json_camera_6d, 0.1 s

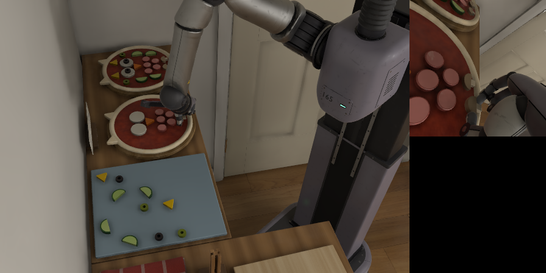R -64 -50 1368, -1 70 72, 31 -68 66, 8, tips 14 25 90, 15 52 92, 5 38 53, -8 36 47. Base. Camera 987, 1 -69 -72
{"arm": {"position": [-0.064, -0.050, 1.368], "rotation": [-0.950, -0.230, 0.210, 0.311, -0.679, 0.665], "gripper": 0.008, "thumb": [0.014, 0.025, 0.090], "index": [0.015, 0.052, 0.092], "middle": [0.005, 0.038, 0.053], "ring": [-0.008, 0.036, 0.047]}, "base": [0.000, 0.000, 0.000]}

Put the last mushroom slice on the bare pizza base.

{"arm": {"position": [-0.064, -0.040, 1.377], "rotation": [-0.949, -0.235, 0.211, 0.316, -0.682, 0.660], "gripper": 0.000, "thumb": [0.015, 0.029, 0.088], "index": [0.015, 0.047, 0.089], "middle": [0.005, 0.038, 0.053], "ring": [-0.008, 0.035, 0.048]}, "base": [0.000, 0.000, 0.000]}
